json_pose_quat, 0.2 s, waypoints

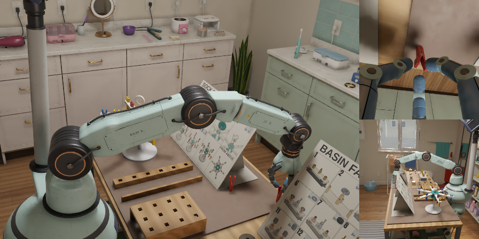R 681 -152 92, 7 7 -100, 28 95 9, 21, tips 0 -19 147, 16 9 147, -16 9 147. Base. Camera -152 -908 910, 41 77 -48, 89 -44 6
{"arm": {"position": [0.681, -0.152, 0.092], "rotation": [0.031, 0.145, 0.988, 0.039], "gripper": 0.021, "thumb": [0.000, -0.019, 0.147], "index": [0.016, 0.009, 0.147], "middle": [-0.016, 0.009, 0.147]}, "base": [0.000, 0.000, 0.000]}

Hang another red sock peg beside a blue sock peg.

{"arm": {"position": [0.681, -0.152, 0.076], "rotation": [0.032, 0.160, 0.986, 0.037]}}
